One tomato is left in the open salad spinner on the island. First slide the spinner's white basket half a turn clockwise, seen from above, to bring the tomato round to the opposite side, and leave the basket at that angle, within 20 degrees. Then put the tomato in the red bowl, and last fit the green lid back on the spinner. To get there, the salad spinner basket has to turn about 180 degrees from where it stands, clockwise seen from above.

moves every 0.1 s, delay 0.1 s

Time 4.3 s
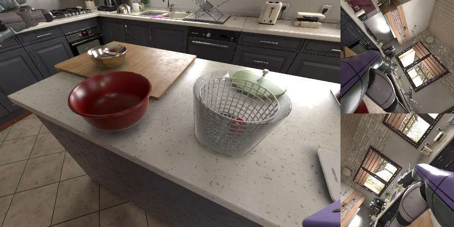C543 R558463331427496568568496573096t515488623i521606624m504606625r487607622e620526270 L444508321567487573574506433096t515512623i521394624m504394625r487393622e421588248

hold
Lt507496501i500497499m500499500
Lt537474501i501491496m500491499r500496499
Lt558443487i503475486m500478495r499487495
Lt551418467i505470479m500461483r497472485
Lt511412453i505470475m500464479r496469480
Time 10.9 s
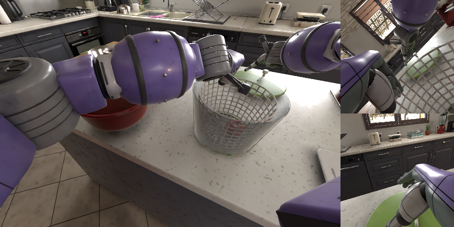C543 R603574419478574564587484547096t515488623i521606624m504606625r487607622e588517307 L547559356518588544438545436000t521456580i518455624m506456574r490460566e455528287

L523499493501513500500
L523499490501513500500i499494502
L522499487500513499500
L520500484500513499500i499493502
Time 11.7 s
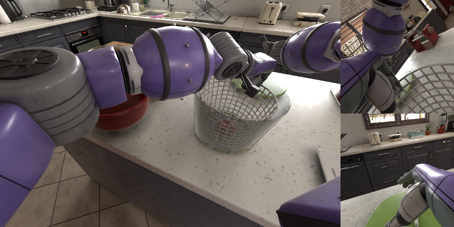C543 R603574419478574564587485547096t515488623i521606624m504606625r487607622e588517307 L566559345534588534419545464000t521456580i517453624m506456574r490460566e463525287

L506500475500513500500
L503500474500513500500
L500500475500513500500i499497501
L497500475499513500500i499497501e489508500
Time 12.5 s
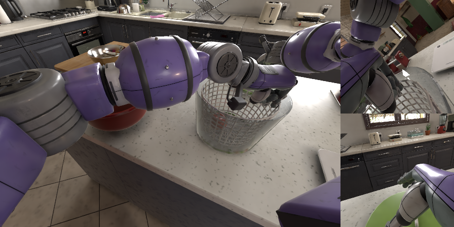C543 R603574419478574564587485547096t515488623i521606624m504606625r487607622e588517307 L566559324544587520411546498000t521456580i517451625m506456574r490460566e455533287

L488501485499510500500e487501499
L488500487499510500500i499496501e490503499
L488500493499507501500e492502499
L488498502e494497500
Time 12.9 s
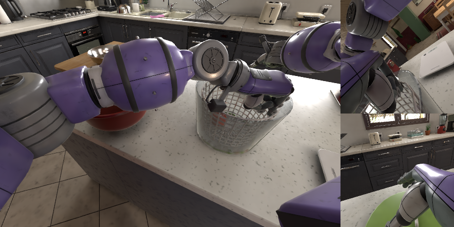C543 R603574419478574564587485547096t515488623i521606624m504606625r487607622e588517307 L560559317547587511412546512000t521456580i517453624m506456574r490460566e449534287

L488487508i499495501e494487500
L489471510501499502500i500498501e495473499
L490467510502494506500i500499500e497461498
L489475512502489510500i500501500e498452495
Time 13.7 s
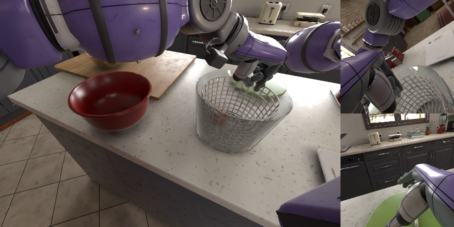C543 R603574419478574564587485547096t515488623i521606624m504606625r487607622e588517307 L549545326523595522403525494000t521456580i517452625m506456574r490460566e449504282

L489495515500486515500e517483494
L488495515499486515500e519489496
L490496514499487513500e520492497
L492497511499490511500e519497499
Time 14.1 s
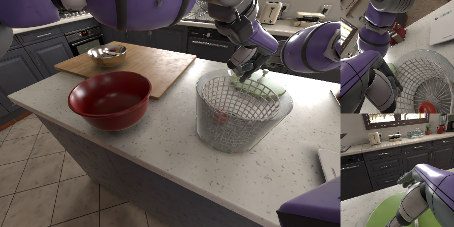C543 R603574419478574564587485547096t515488623i521606624m504606625r487607622e588517307 L542543333497597522404503473000t521456580i517452624m506456574r490460566e457498280

L494498508499493508500e514500500
L496499506499495506500
L498500504500497503500
L499500501
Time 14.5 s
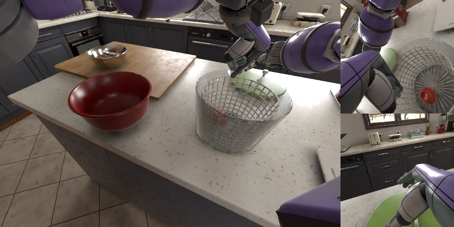C543 R603574419478574564587485547096t515488623i521606624m504606625r487607622e588518307 L539542336484597520407493464000t521456580i517452624m506456574r490460566e462498280

hold
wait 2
Lt500500503i500496501m500500501
Lt499502517i499480504m500499513
Lt497519538i499464504m499487534
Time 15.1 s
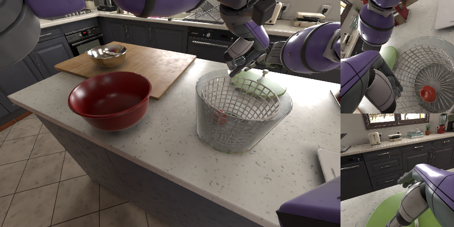C543 R603574419478574564587485547096t515488623i521606624m504606625r487607622e588518307 L539542336484597520408492463000t521456582i517451625m506456575r490460566e462498280

Lt495548540i504450500m499457547
Lt495553525i506459497m500446536
Lt498535507i504478497m501456516
Lt499515498i504488497m501474502
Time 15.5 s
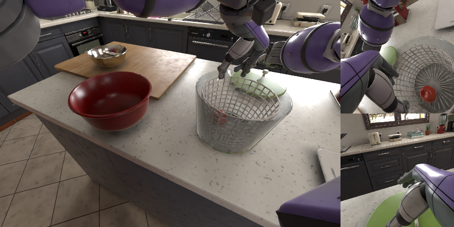C543 R603574419478574564587485547096t515488623i521606624m504606625r487607622e588518307 L539542336484597520408492463067t516496625i520406628m505420623r490460566e462498280

Lt500506498m501488499
Lm501494500
L500502500t500495501i501503501m500504500
L502511502501504501500t500488501i500509501m500511500
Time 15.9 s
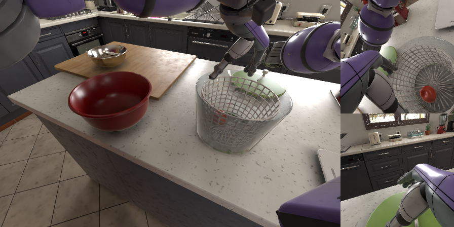C543 R603574419478574564587485547096t515488623i521606624m504606625r487607622e588518307 L539542336484597520408492463096t515511623i524395625m506394625r490460566e462498280

L503523504502508501500t500484501i500512501m500512500
L504536505503510501500i500510499m500512500
L503544505503510501500i500507499m500505500e496533511
L502547503502507501500m500504500e495539511
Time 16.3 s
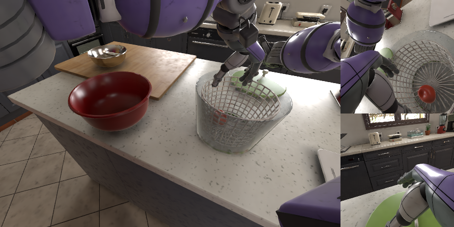C543 R603574419478574564587485547096t515488623i521606624m504606625r487607622e588518307 L541554338485596525404492473072t515496624i524409625m506409625r490460566e461508284

L501546501i500502500m500502500e495536509
L500544500e496534506
L500542499e498537505
L500532500e498530502
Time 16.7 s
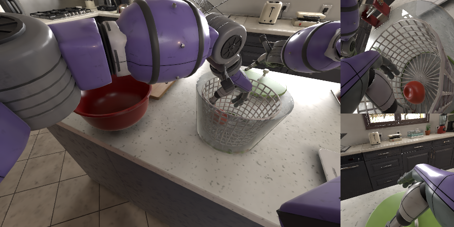C543 R603574419478574564587485547096t515488623i521606624m504606625r487607622e588517306 L541571339485595526403491477069t515495624i524411625m506411625r490460566e460520286

L500522500e500519501
L500514500
L500509499
hold
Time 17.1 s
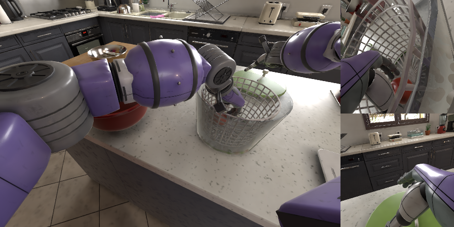C543 R603574419478574564587485547096t515488623i521606624m504606625r487607622e588517307 L541583339485595526403491477068t515495624i524411625m506412625r490460566e459530287

L500501500
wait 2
Lt500496500i500504500m500503500
Lt500490500i500509500m500508500
Lt500487500i500513500m500512500
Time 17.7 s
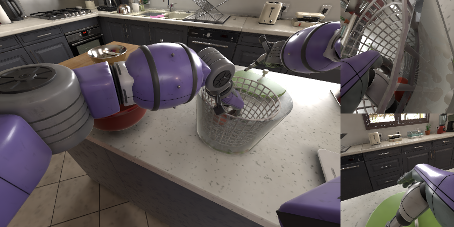C543 R603574419478574564587485547096t515488623i521606624m504606625r487607622e588517307 L541584339485595526403491477067t515494624i524412625m506412625r490460566e459530287

Lt500488500i500512500m500512500
Lt500499500i499500500m500499500
Lt500494500i499500500m500499500r500500498
Lt501488499i499502500m500501499r500500497
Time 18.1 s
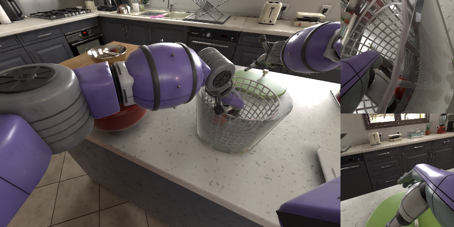C543 R603574419478574564587485547096t515488623i521606624m504606625r487607622e588517307 L541584339485595527403491477052t515487624i524421625m506420626r490460566e459530287

Li500505500m500504499r500500497
Lt501488498i500509499m500508498r500500497
Li500510499r500500497
Lt500488499m500508499r500500497
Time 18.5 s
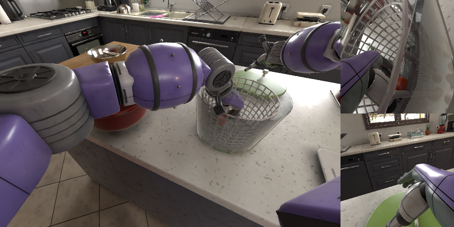C543 R603574419478574564587485547096t515488623i521606624m504606625r487607622e588517307 L541584339485595527403491477048t515484624i524421625m506421625r490460562e459530287

Lt500488498i499508499r500500497
Lt500487498m500506499r500499497
hold
L500497500
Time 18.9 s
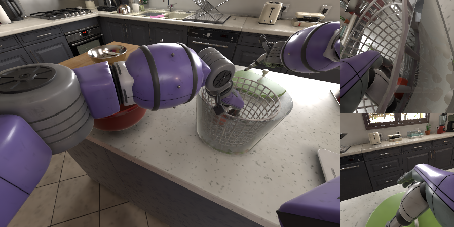C543 R603574419478574564587485547096t515488623i521606624m504606625r487607622e588517307 L541584339485595526403491477047t515484624i524422625m506422625r490460559e459530287

L500489500t501487498r500499498
L500478500
L500464500
L500454500r500499499
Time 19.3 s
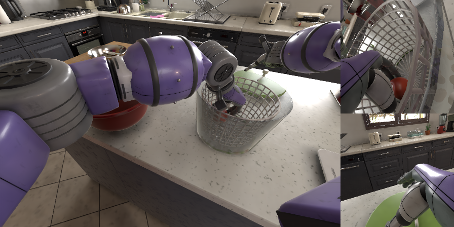C543 R603574419478574564587485547096t515488623i521606624m504606625r487607622e588517307 L541579339485595527403492477047t515484624i524422625m506422625r490458557e459528287

L500450500e503473497
Re501501499 L500447500e504464494
L498447500e506460492
L491449502499499499500e500464491
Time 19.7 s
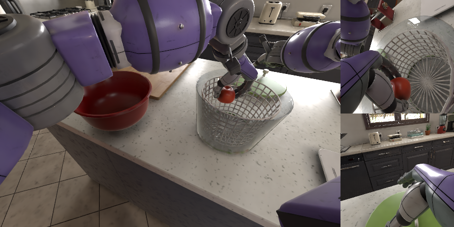C543 R603574419478574564587485547096t515488623i521606624m504606625r487607622e588517306 L541554339485595527403492477047t515484624i524422625m506422625r490457556e461511284

L476459504499497497500e483474493
L461470507500494496500
R499500500 L449485509500493495500
L443496510499492494500
